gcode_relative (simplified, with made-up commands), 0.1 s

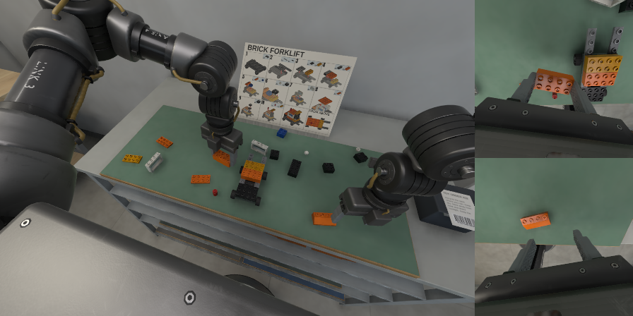R 390 -189 100, 0 0 -100, 27 -96 0, 70. L 465 191 109, 0 0 -100, -24 -97 -1, 62. Base. Head 19 52. Camera 121 25 583, 59 20 -78, 33 -94 0

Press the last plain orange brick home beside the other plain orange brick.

T2 G91 G1 X-9.5 Y-20.4 Z0.1 A0.0 B0.1 C2.9 S52.9
